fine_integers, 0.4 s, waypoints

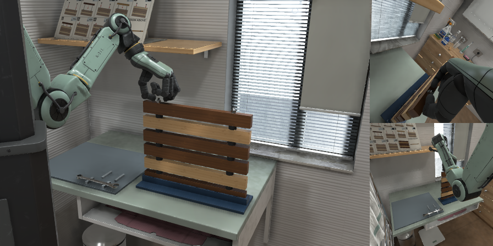R 333 -463 1042, 0 0 -100, -52 -86 0, 10, tips 22 35 129, 24 77 131, 8 52 88, -14 48 79. Base. Camera -745 -152 1342, 89 -33 -31, -34 -94 1
33297,-46304,104182,30246,-8391,58,1008,2194,3546,12908,2364,7726,13106,760,5200,8849,-1350,4841,7903,0,0,0

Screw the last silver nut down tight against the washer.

33226,-46142,103765,30817,-6313,-32,968,2135,3504,12907,2364,7627,13104,751,5210,8864,-1342,4822,7945,0,11,-5
